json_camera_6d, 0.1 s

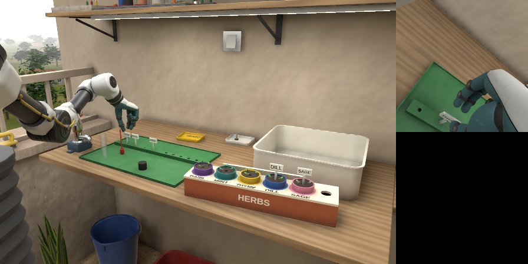R -296 -20 1304, 1 95 31, 53 -27 81, 19, tips 14 30 125, 23 64 125, 6 64 126, -10 40 66, -21 39 59. Base. Camera 479, -1 -95 -31
{"arm": {"position": [-0.296, -0.020, 1.304], "rotation": [-0.850, -0.159, 0.502, 0.527, -0.271, 0.806], "gripper": 0.019, "thumb": [0.014, 0.030, 0.125], "index": [0.023, 0.064, 0.125], "middle": [0.006, 0.064, 0.126], "ring": [-0.010, 0.040, 0.066], "little": [-0.021, 0.039, 0.059]}, "base": [0.000, 0.000, 0.000]}

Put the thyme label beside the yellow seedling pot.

{"arm": {"position": [-0.296, -0.014, 1.307], "rotation": [-0.850, -0.159, 0.502, 0.526, -0.271, 0.806], "gripper": 0.018, "thumb": [0.015, 0.030, 0.125], "index": [0.023, 0.064, 0.125], "middle": [0.006, 0.064, 0.126], "ring": [-0.010, 0.040, 0.066], "little": [-0.021, 0.039, 0.059]}, "base": [0.000, 0.000, 0.000]}
